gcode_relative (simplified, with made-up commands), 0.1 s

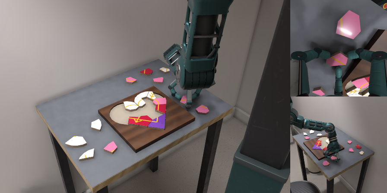R 234 -289 5, 0 0 -100, 43 90 0, 48, tips 0 -32 136, 28 16 136, -27 16 136. Base. Camera -137 568 731, 44 -66 -61, -83 -55 0

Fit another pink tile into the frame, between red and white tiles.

G91 G1 X0.0 Y0.0 Z0.0 A0.0 B0.0 C0.0 S41.3
M100 (thumb) 0.0 5.1 0.0
M100 (index) -4.5 -2.8 0.1
M100 (middle) 4.2 -2.9 0.1
